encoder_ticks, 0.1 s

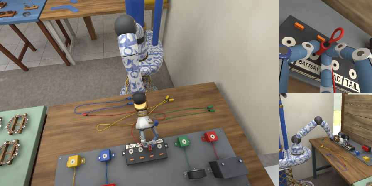R joints 15 45 16 106 -9 -33 81, 736 7 87, 90 11 -43, 14 -99 3, 6, tips 0 -19 145, 5 6 141, -4 5 145. Torso joints 480. Base. Camera 836 -33 764, -52 2 -85, 7 100 -2
2223,2560,2233,3259,1951,1669,2964,6,0,-19,145,5,6,141,-4,5,145,480,0,0,2048

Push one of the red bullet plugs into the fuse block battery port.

2222,2575,2231,3256,1949,1658,2961,9,0,2,134,-11,-6,129,20,-11,123,480,0,0,2048
